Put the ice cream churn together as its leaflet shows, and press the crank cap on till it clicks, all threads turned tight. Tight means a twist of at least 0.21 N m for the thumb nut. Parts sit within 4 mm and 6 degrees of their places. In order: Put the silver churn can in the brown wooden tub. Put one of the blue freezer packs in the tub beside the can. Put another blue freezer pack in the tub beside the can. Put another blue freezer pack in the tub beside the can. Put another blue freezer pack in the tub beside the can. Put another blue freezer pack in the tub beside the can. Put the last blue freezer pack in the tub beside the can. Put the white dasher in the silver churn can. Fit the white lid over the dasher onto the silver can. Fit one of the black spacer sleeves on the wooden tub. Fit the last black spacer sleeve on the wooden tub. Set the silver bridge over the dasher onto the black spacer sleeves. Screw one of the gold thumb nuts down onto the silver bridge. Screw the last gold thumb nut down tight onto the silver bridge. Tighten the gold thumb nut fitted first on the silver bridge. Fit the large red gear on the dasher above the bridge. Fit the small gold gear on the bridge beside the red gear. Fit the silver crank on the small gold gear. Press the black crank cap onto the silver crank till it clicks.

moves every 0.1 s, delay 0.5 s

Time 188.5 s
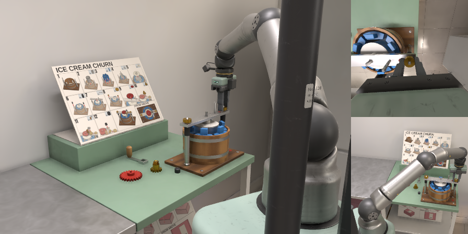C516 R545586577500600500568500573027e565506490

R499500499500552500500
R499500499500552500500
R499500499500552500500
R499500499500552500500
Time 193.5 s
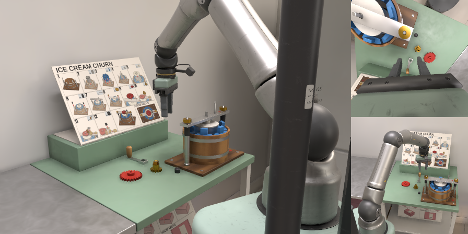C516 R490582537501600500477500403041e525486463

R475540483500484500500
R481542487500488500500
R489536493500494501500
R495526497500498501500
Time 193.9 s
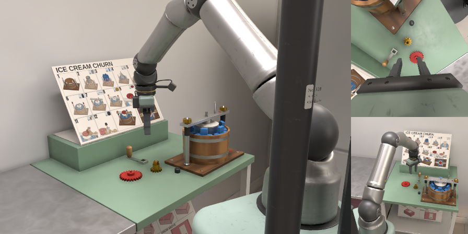C516 R473594526500600500518500402041e519489463

R499513499
hold
hold
hold
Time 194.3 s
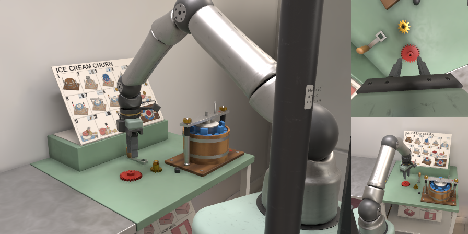C516 R463612518501600500542500409041e511498465

hold
R500509500
R500517500
R500519501
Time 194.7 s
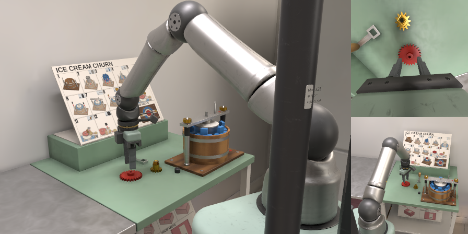C516 R461619517500600500544500410041e509502467

R500515500
R500508500
hold
hold
R500500500500500500469
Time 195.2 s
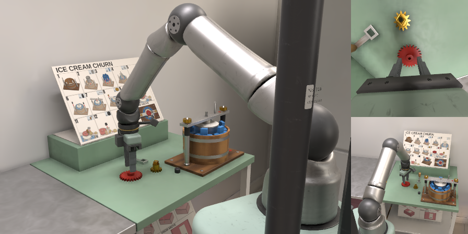C516 R461623517500600500544500410041e508504468

hold
hold
hold
hold
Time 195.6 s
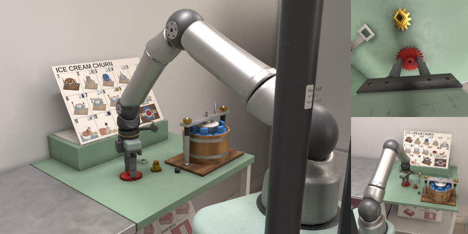C516 R461627517500600500544500410041e507507469

hold
R501489500
R501476500
R503463501
R506456503
R512453507e519475493
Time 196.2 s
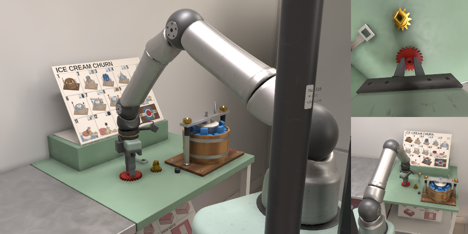C516 R461627517500600500544500410023e507507469

R518455511e522476495
R524458514e522479496
R527461515
R531464517
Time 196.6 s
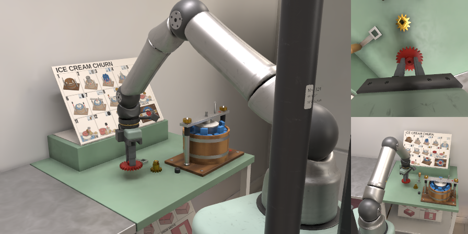C516 R463612518500600500544500410023e511498465

R533467519
R535470520
R537473520
R538475521
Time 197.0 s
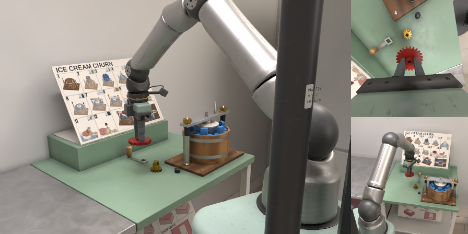C516 R471595523500600500544500410023e519490463

R539478522
R540480523
R542483523
R543487523
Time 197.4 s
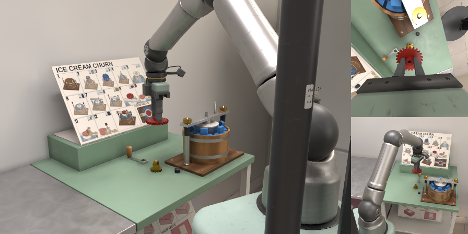C516 R486581532500600500544500410023e528484463

R543492524
R542501524
R538509521
R526515514
